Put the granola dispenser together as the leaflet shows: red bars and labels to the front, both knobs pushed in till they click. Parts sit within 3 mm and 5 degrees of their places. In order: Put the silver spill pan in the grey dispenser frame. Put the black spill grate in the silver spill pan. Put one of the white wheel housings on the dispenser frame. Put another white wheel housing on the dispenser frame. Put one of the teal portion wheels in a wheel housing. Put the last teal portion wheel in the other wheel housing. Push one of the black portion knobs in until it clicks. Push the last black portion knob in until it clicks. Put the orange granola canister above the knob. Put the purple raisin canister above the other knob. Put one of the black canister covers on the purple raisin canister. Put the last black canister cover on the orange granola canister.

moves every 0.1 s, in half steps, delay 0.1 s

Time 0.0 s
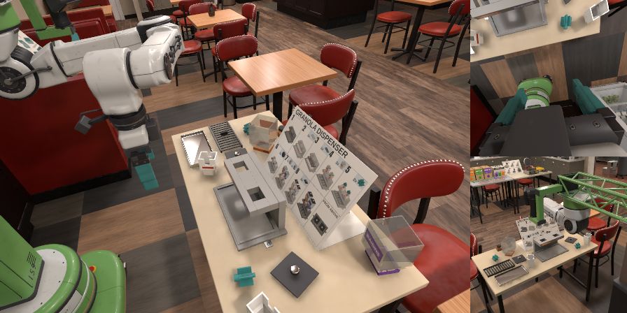C540 R447605361500600500531500405094e446555443

hold
R500494500
R500480500e500482500
R500462500e500464500
R500450500e500452500
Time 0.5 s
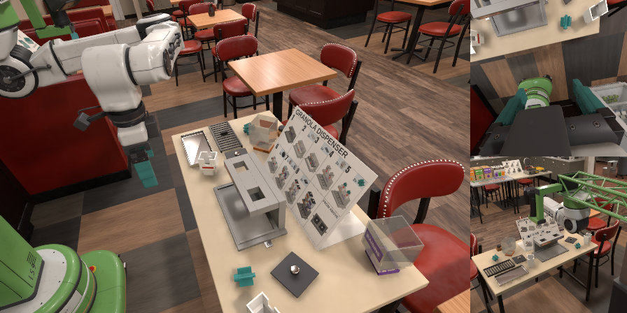C540 R447603361500600500531500405094e446554443

R500446500e500450500
R500448500e500452500
R498454500e500454500
R498464500e500460500
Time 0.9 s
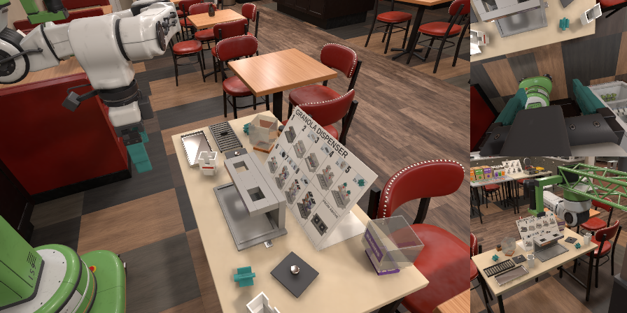C540 R447592361500600500531500405094e446543443

R500480500e500472500
hold
hold
R498498500
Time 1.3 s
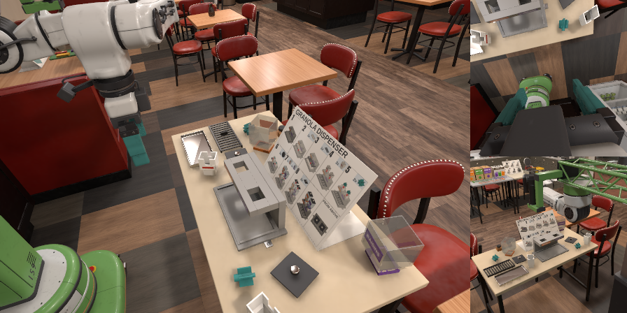C540 R447589361500600500531500405094e446538443

hold
hold
R497514520500494500460
R493530541500486500460
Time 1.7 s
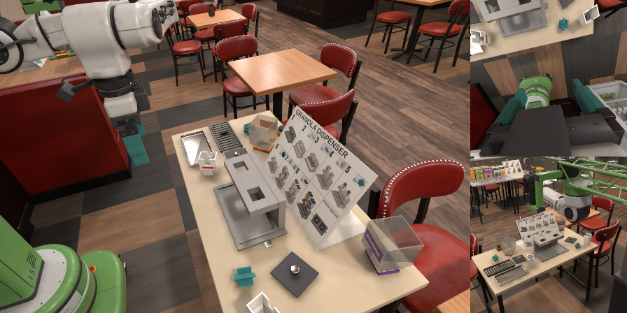C540 R447588361500600500532500405094e446538443

R491546565500478500460
R489554575500476500500
R485562587500472500460e453538587
R485566591500470500460e445536588
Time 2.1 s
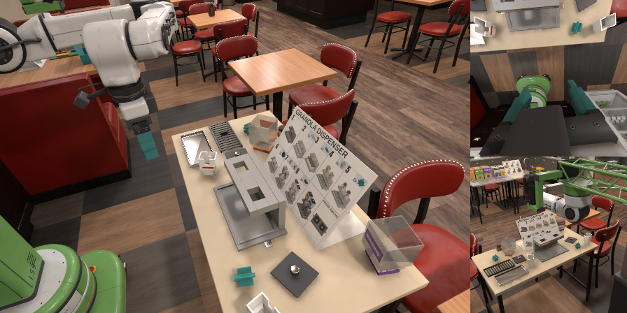C540 R445599375500600500546500411071e442544455

R486566593500470500460e437536589
R486568593500470500463e429538585
R485566593500470500500
R485566593500470500500
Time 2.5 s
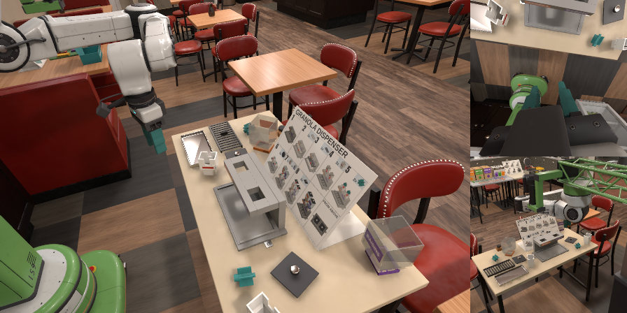C540 R442613395500600500564499423035e429552474

R486568593502470500500
R486568593502470500500e413530560
R485566593500470500500e408524556
R485566593500470500500e404524551
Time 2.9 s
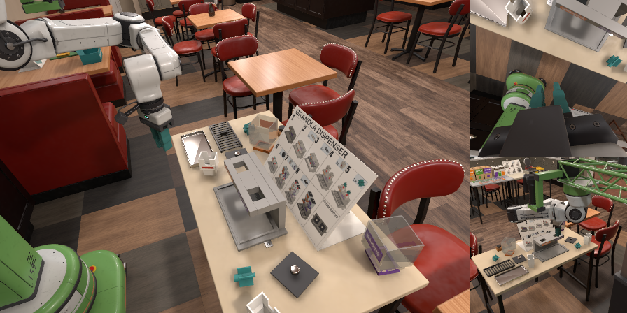C540 R439627414500600500579500439021e411559488

R486566593500470500500e404526543
R486568593500470500500e407524533
R486566593500470500500
R486566593500470500500
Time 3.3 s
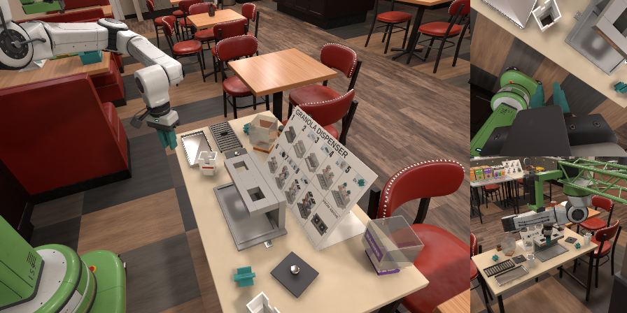C540 R436641433500600499591500458021e391565498

R486566593500468500500
R485568593500468500500e428520508
R485568593502470500500
R486566593502470500500
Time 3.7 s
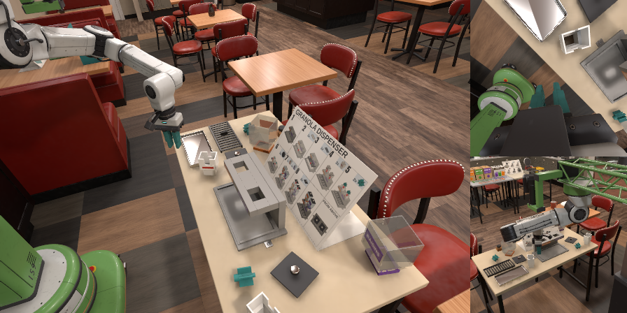C540 R434656453500600499598500479021e373570501

R486566593500470500500
R485566593500470500500e452526494
R485568593500470498500e463526492
R486568593502470498500
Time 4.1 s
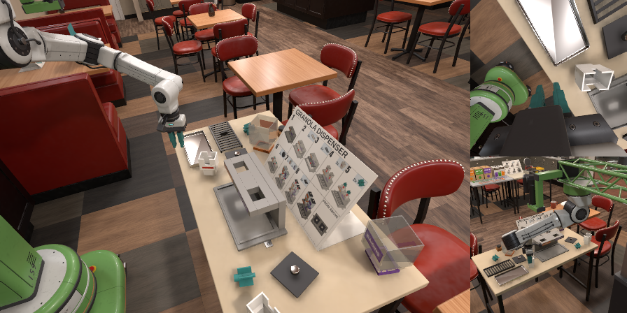C540 R431670472500600499600500501021e362575500

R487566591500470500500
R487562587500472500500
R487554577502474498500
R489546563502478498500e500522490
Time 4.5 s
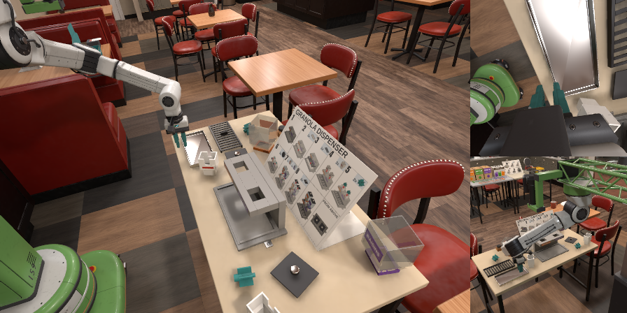C540 R428684491500600499598500522021e357583498

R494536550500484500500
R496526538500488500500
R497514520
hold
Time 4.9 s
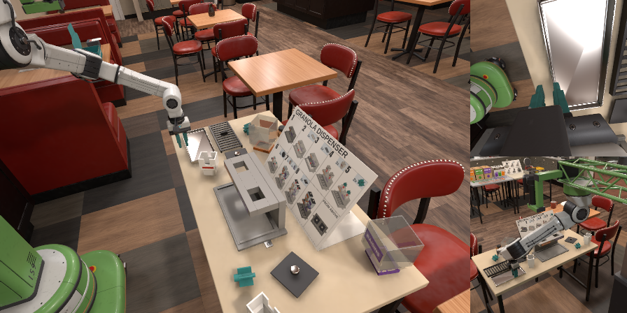C540 R427691500500600499595500532021e358587495

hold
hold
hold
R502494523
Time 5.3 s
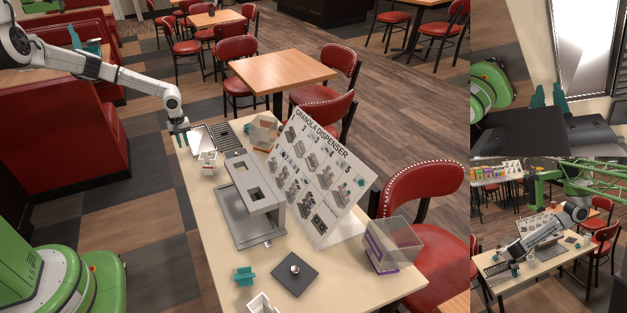C540 R427691501500600500595500533021e357587495

R504488547
R504492561
R504500560
R503506553
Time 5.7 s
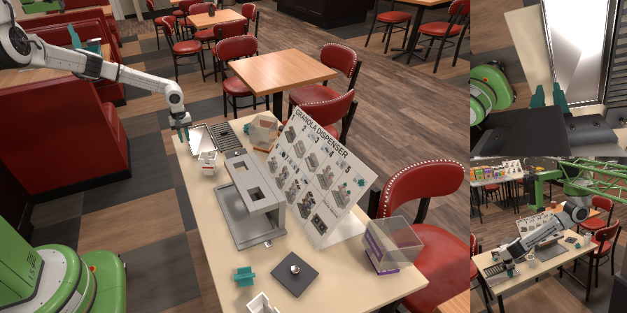C540 R427690510500600500595500532021e359587495

R501508543
R500506524
hold
hold
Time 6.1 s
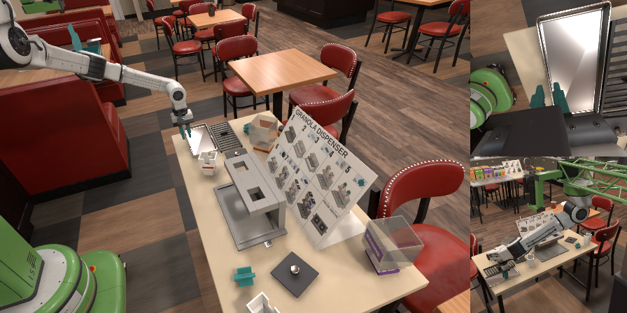C540 R428691518500600500595500532021e362588495

hold
R500520500502502500500e513506496
R502540500e522518489
R502544498e523524486
R500534500500500500480
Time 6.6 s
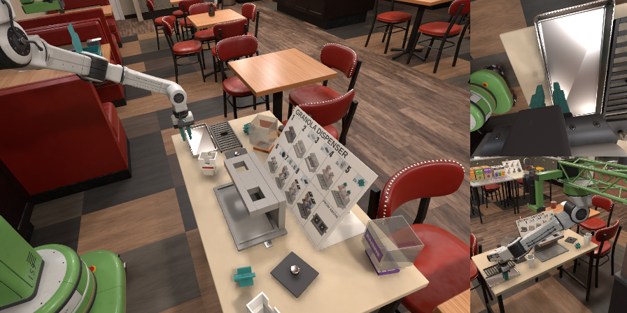C540 R428695518500600500595500532021e364590493

R498520500
R500510500
hold
hold
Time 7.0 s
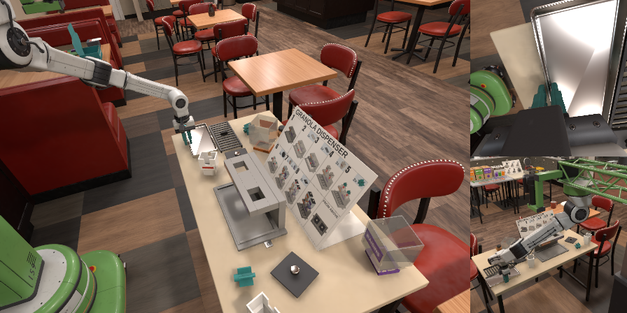C540 R428700518500600500595500532009e366593491

hold
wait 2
R500486498
R500472498
R500458498
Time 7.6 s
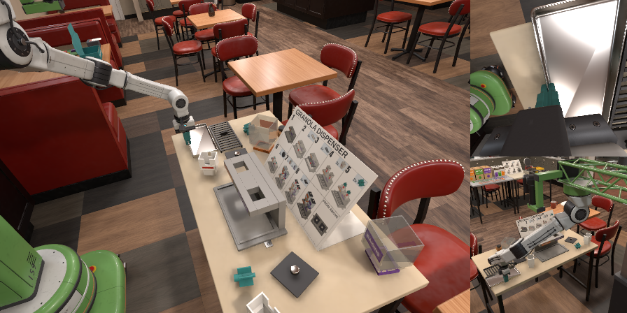C540 R428700517500600500595500532003e366593492

R501450494
R506440479e476462522
R511432461e478458523
R511424445e478452523
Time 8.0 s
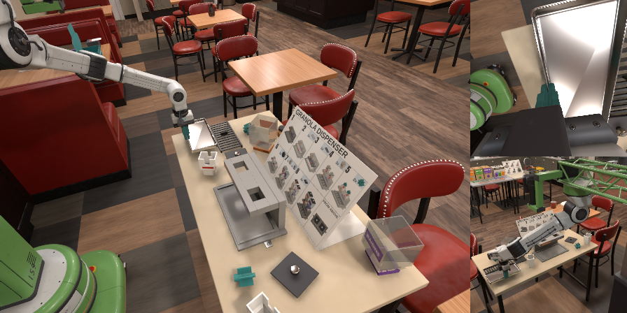C540 R429690515500600500595500532003e362587495

R515418434e482452521
R519422420e491458519
R521434410e502468512
R523448400500498500500e515482507
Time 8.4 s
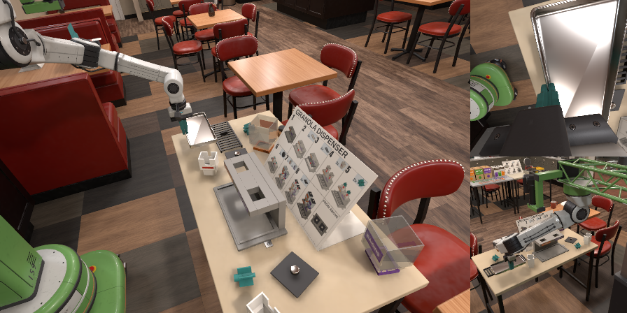C540 R432674502500600501595500532003e358577500

R525458397e524488504
R526464393e534494502
R526462395e538494500
R524464392e543500497
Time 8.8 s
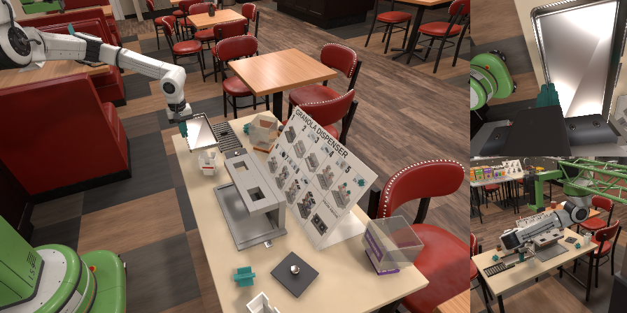C540 R436665481500600501595500533003e363574501

R526466393e552506492
R526478391e563512486
R526488391e566520481
R525494389e571526473
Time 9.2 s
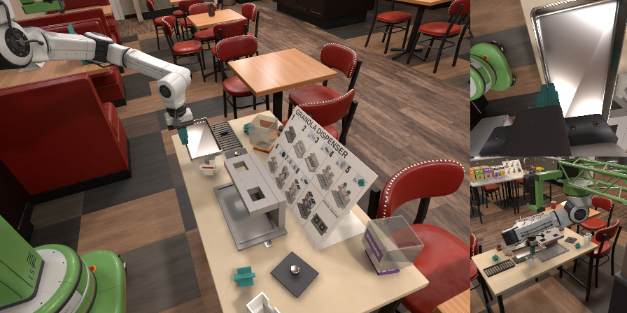C540 R441658459499600501595500533003e374575499

R525496389e574528468
R527498389498500498500e578528460
R527500389e579528454
R525500389e580528448
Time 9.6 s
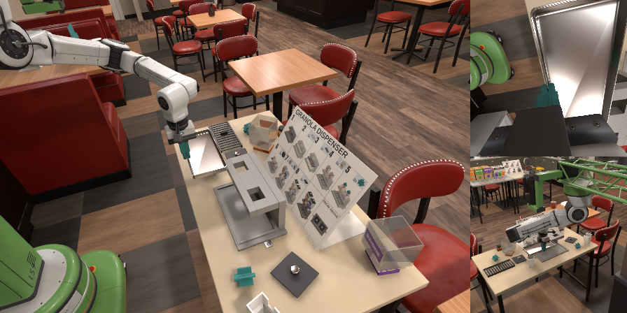C540 R447658436500600501594500533003e390581492

R525500389e579528440
R525512397e572532435
R522532406e560536433
R516564426e538544440
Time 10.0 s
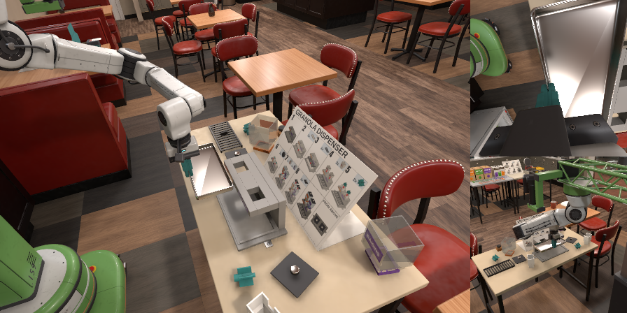C540 R452659413500600500594500533003e406587480

R513588447e519548444
R508596463498498498500e508546451
R507588469
R506574475500500498500
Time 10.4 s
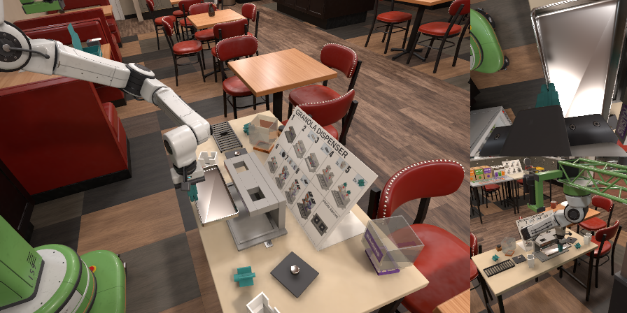C540 R455676401499600500594500533003e412596468

R509560481
R524544492
R538530502e516504476
R549514512e523494482
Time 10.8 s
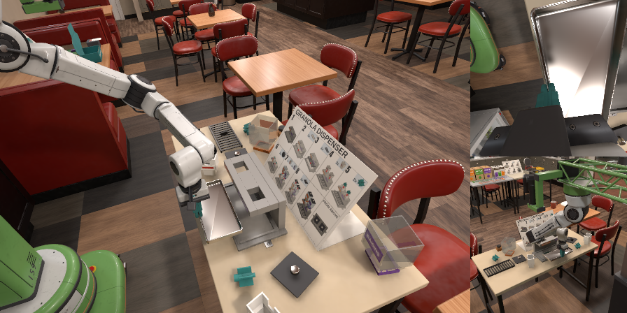C540 R457689396500600500594500533003e412603460

R556504519e523490486
R557500522e521492485
R557500522e521492483
R550504518e519494483
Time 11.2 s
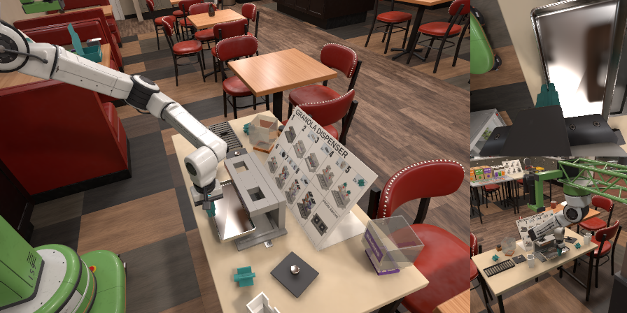C540 R468692400500600500594500533003e417601457

R540506515e517496485
R523504508e510498491
hold
hold
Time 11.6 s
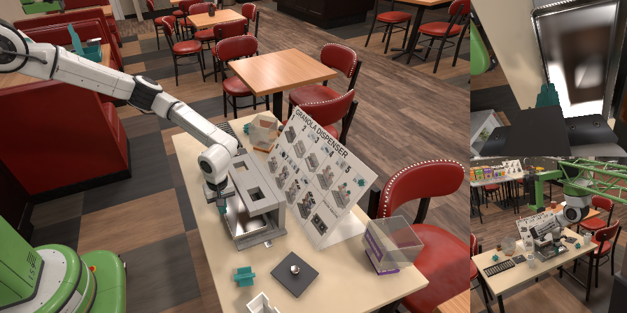C540 R476693403500600500594500533003e420600453

hold
hold
R500500500500500502500
R500504502
R500508500500500502500
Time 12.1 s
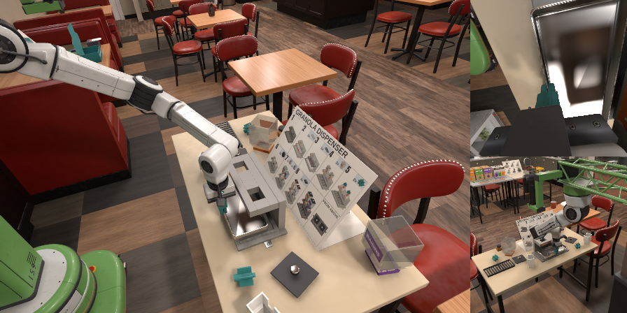C540 R476693403499600500594501533003e420600453

R500510500
R500510500
R500510500
R500508500
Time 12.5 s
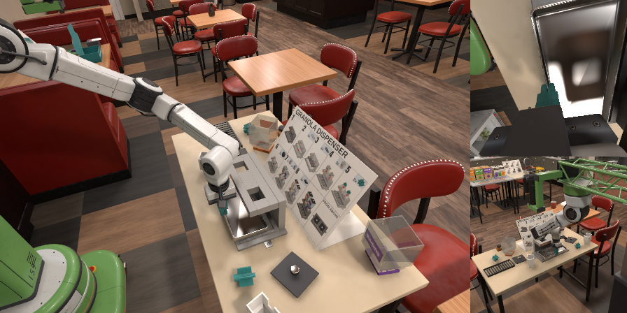C540 R476696403498600500594502533003e420601452

hold
hold
R500498500
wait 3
R500500500500500500510
R500500500500500500507
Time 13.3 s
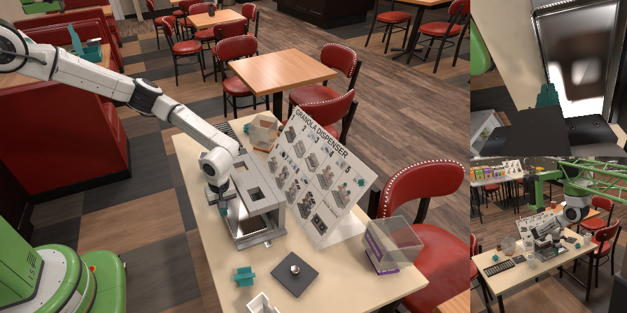C540 R476696403498600500594502533003e420602451

hold
hold
hold
hold
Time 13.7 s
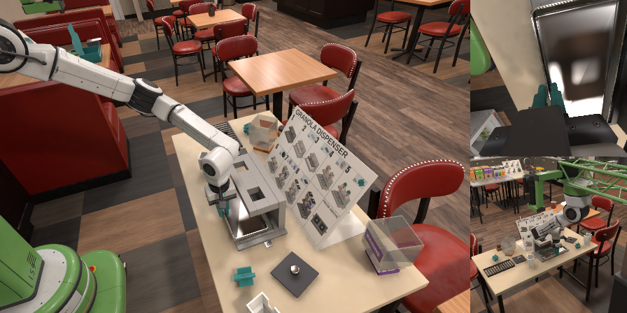C540 R476696403498600500594502533013e420602451

R502500500500500498500
R506500501503500492500
R508500503504500487500
R512500504505500481500
R513500504508500479500
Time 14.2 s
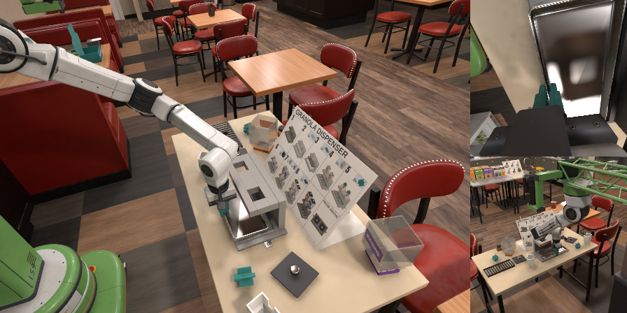C540 R477696403503600501594497533010e420602452

R513500504508500479500
R513500504507500483500
R510500504504500488500
R506502501
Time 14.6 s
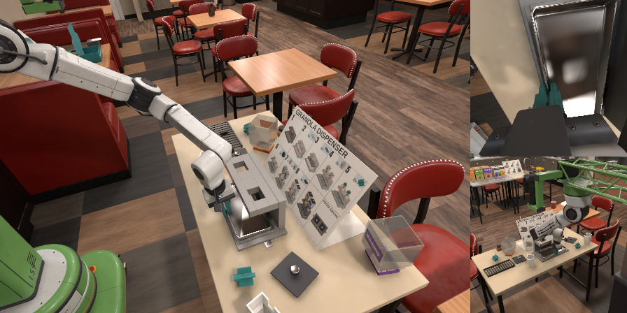C540 R480697404517598506593482533010e418602454

R502502502500500498500
hold
hold
R490478496500500500511e502488512
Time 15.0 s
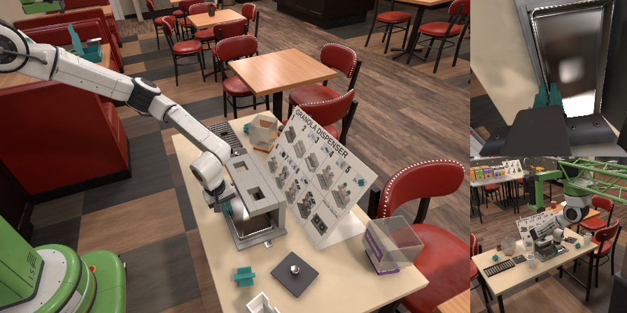C540 R481697404520598507592479533009e418602454

R481456495e500480526
R470436499502502498500e487482540
R462428510503508496500e467492549
R472418532505514495500e465480561
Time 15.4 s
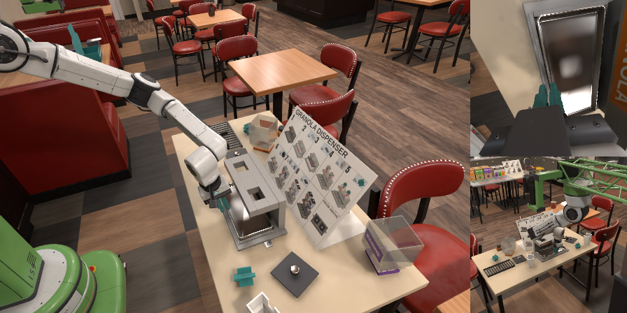C540 R477689404520598507592479532014e417599459

R489414555507520493500e472460568
R499412567510524491500e480442572
R498414571510524491500e478436569
R497428579512526490500e470436568
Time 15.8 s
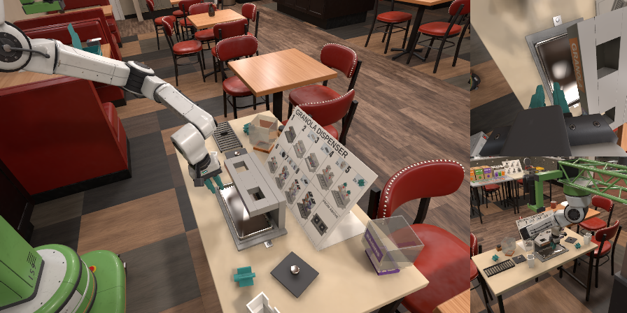C540 R474672413527596508594472518020e411592473

R498446587514528490500e463438565
R499468593516530490500e458444558
R499484593516532490500e455450551
R498498595516532490500e454454545
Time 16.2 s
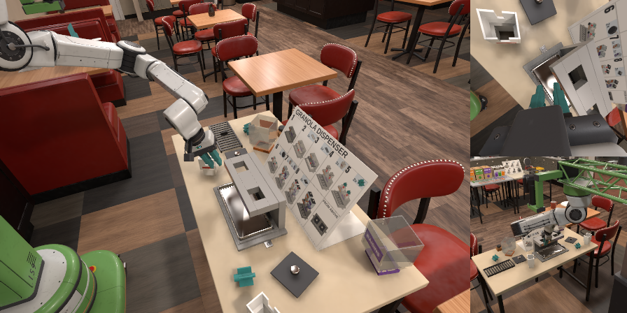C540 R474660431536593511593465497020e403579486

R498508597518532491500e453460539
R498518597518532491500e458464532
R496524595518530491500e463468526
R496528595520530491500
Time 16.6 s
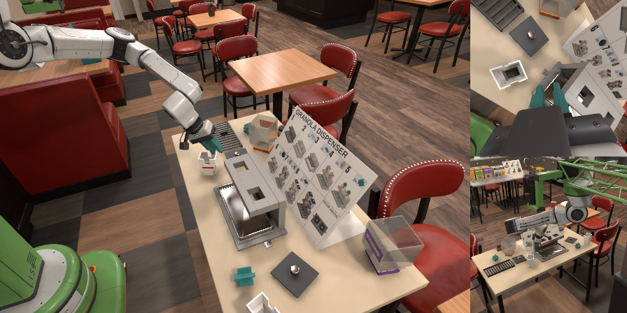C540 R473661451545589513587460470020e394571495

R496530595521530493500
R496530597521530493500e480480513
R496528595523530494500e488478510
R496528597523528494500e491486507
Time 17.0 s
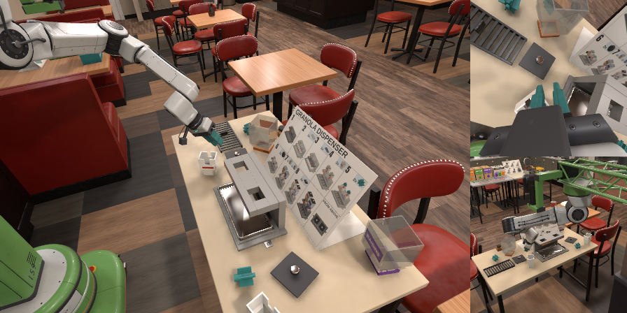C540 R473668471552584515576462447020e388566498

R496530595523528496500e491492505
R496530597525528496500e496498501
R496530595525526496500e498504500
R496528595527526496500e498512498
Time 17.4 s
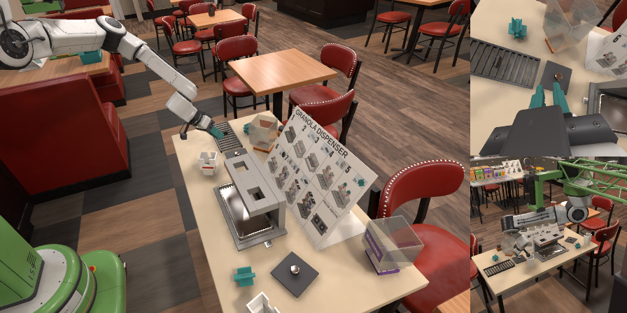C540 R472674491559579517561470427020e387564499

R494530594527526496500
R495528592527524498500
R495526588527522498500
R497522577523518498500
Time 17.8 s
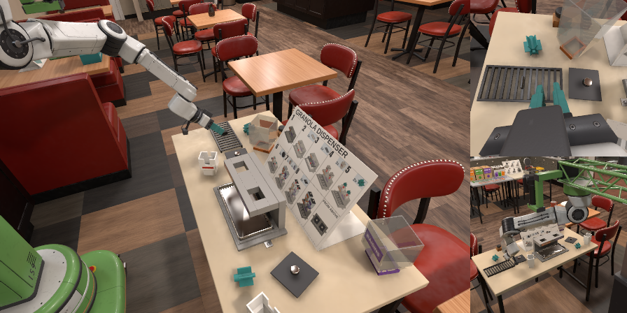C540 R471680511564574520545485412020e386568499

R495520564518514499500
R498518548516512499500
R498516536512508500500
R496508522508504499500
